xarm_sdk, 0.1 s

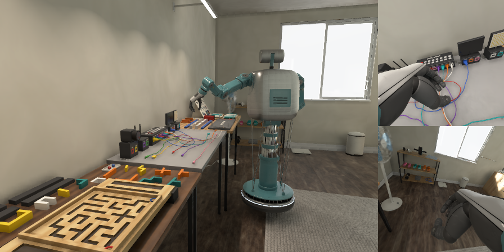R 541 -235 188, 33 27 -90, 64 -77 0, 9, tips 18 30 106, 18 64 108, 6 43 74. L -261 694 235, 34 -16 -93, 0 -99 17, 24, tips 15 -28 124, 21 -66 125, 4 -66 125. Base. Camera -2094 899 436, 98 -8 -18, -8 -100 0
right.set_servo_cartesian([541.2, -235.0, 187.8, 179.8, -25.2, 40.2])
right.set_gripper_position(80)
right.move_thumb(17.6, 29.9, 106.1)
right.move_index(17.5, 64.3, 108.1)
right.move_middle(6.3, 43.5, 74.3)
left.set_servo_cartesian([-261.1, 693.6, 234.8, 169.5, -19.3, 3.7])
left.set_gripper_position(210)
left.move_thumb(15.2, -27.5, 124.5)
left.move_index(21.0, -66.3, 125.1)
left.move_middle(3.8, -66.4, 125.0)
base.move(0.0, 0.0, 0.0)

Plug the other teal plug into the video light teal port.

right.set_servo_cartesian([541.3, -234.9, 188.0, 179.8, -25.2, 40.2])
right.move_thumb(17.7, 29.6, 106.2)
right.move_index(17.5, 64.0, 108.0)
right.move_middle(6.2, 43.4, 73.7)
left.set_servo_cartesian([-282.4, 671.6, 221.3, 169.2, -15.7, -2.7])
left.set_gripper_position(209)
left.move_thumb(14.9, -27.0, 124.1)
left.move_index(21.0, -67.1, 125.2)
left.move_middle(3.7, -67.0, 125.5)
base.move(-0.1, 0.0, 0.0)
